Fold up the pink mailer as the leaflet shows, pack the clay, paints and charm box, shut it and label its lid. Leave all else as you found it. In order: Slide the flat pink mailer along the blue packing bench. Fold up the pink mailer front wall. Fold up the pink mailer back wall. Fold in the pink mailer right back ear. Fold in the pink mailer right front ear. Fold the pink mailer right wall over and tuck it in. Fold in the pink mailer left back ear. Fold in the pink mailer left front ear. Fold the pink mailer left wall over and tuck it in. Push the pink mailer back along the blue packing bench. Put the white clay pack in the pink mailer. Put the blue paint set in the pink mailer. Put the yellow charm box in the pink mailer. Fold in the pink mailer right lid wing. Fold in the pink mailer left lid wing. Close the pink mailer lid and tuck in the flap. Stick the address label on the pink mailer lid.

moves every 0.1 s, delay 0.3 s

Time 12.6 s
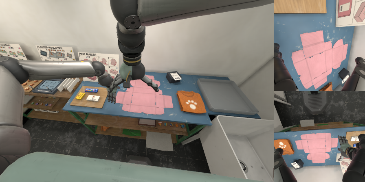C549 R498583316501600500400501510126t500398625i523600630m500600630r477600630e566496287 L459643370505588547527454585126t500602625i523398629m500398629r477398629e393551307 E506549

R536534537507477494500t500511509i500488508m500488508r500488508e506510506 L504506517t500487510i500511507m500511507r500511507
R534533535507477494500t500511509i500489508m500489508r500489508 L503505516501501499500t500487509i500511507m500511507r500511507e508505506
R535532535508477494500t500511508i500489507m500489507r500489507 L504505517502502498500t500486508i500511507m500511507r500511507e507504506
R535532535508477494500t500512507i500489506m500489506r500489506 L504505517502502498500t500487507i500511507m500511507r500511507
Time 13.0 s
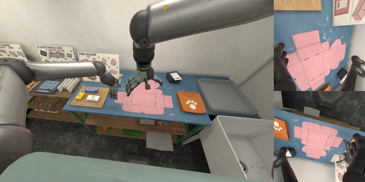C549 R513598333508599511403510477126t500406632i523590637m500590637r477590637e569499290 L460646378508587548528452583126t500594633i523409636m500409636r477409636e395553308 E506549

R535533536508477494500t500512507i500488504m500488504r500488504 L504506517t500488506i500511506m500511506r500511506
R535533536508478495500t500512505i500488503m500488503r500488503e522530515 L504506518501501499500i500511504m500511504r500511504
R536533537508478495500t500509503i500490501m500490501r500490501e532540517 L504506518502502498500t500493502i500511502m500511502r500511502
R535533536507478494500t500508501i500491500m500491500r500491500e535545515 L504506516502502498500t500495501i500510501m500510501r500510501
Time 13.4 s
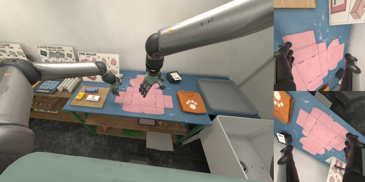C549 R528612349511597524418523447126t500418641i523577645m500577645r477577645e572504293 L462648386511586549528450582126t500579642i523421644m500421644r477421644e398555310 E506549

R535532537508477494500t500505500i500490500m500490500r500490500e538550511 L504505517502501498500t500495500i500510500m500510500r500510500
R535532536508477494500t500506500i500490500m500490500r500490500e540554506 L504506516502501498500t500495500i500510500m500510500r500510500
R536533536508478494500t500507500i500489500m500489500r500489500e535550502 L504506516501502499500t500493500i500511500m500511500r500511500
R536532536508478494500t500510500i500489500m500489500r500489500e528544499 L504505517501502499500t500491500i500511500m500511500r500511500
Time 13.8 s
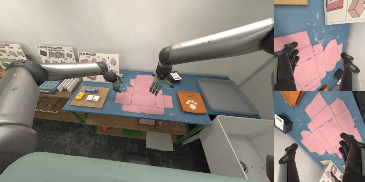C549 R543627365509593536443535426117t500429645i523564647m500564647r477564647e584519299 L463651394514585551529447580119t500571645i523434647m500434647r477434647e401558312 E506549

R536533537508477494500t500511500i500495500m500495500r500495500e524542497 L503506516502501499500t500490500i500510500m500510500r500510500
R536533538508477494500t500510500i500495500m500495500r500495500e519541496 L502507514502501498500t500490500i500504500m500504500r500504500
R534531536507479495500t500510500e514541495 L503506512t500491499i500504500m500504500r500504500
R533532533507480495500i500499500m500499500r500499500 L501506512501501499500t500491499
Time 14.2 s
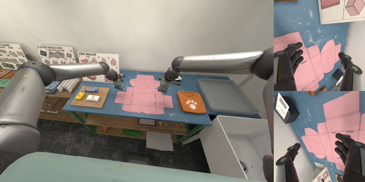C549 R558642382503588548474547415096t500437645i523551647m500551647r477551647e599539300 L464654402517584552530445578099t500563646i523447647m500447647r477447647e405560314 E506549

R525531526506484497500t500507500i500494500m500494500r500494500 L503511513501501499500t500499500
R518530519505488498500t500499500i500499500m500499500r500499500e494533502 L502518513501501499500t500487501i500509500m500509500r500509500
R508528511503494499500t500501500e491533503 L502523509t500499500i500501500m500501500r500501500
R502526503t500503500i500499500m500499500r500499500 L500523503t500496500i500499500m500499500r500499500
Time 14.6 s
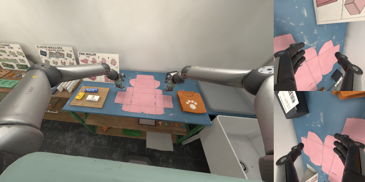C549 R572656397495584555505555417084t500447645i523548647m500548647r477548647e604555298 L465658408519582553530443577084t500553645i523452647m500452647r477452647e409563316 E506549

R499515500i500501500m500501500r500501500 L500514499t500500499
R499503499 L499503498
hold
R500499498500500500500
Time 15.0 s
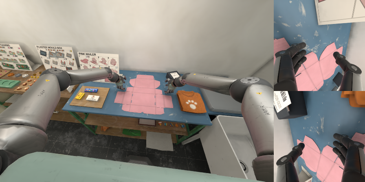C549 R576668401491582556512557419080t500449645i523546647m500546647r477546647e602566299 L466668412520582553530443576078t500550646i523454647m500454647r477454647e415570317 E506549

hold
hold
hold
R499498498 L499499499
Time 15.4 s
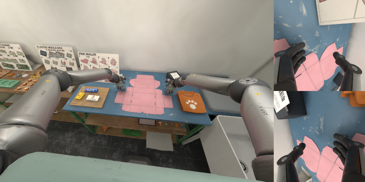C549 R576668401491582557512557419078t500451645i523547647m500547647r477547647e602567299 L466668412520582554530443576078t500549645i523453647m500453647r477453647e415571317 E506549

hold
R499498498 L499499499
hold
hold
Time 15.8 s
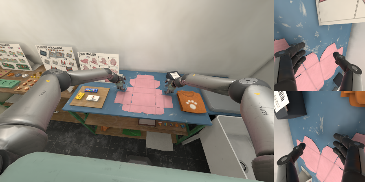C549 R576668401491582557512557419078t500451645i523547647m500547647r477547647e602567299 L465668412520582553530443576078t500549645i523453647m500453647r477453647e415571317 E506549

hold
R500507498 L500509501
R500515497500499500500 L500518503
R500517497 L500518501
R500511497 L500512498
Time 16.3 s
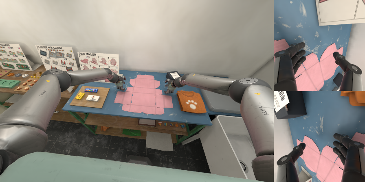C549 R575669401491582557512557419078t500451645i523547647m500547647r477547647e602567299 L465668412520582554530443576078t500549645i523453647m500453647r477453647e415571317 E506549

R500508497 L500509497
R500507498i500503500m500503500r500503500 L500509498i500497500m500497500r500497500
Ri500505500m500505500 Lm500495500r500495500
Ri500506500r500505500 Li500495500r500494500
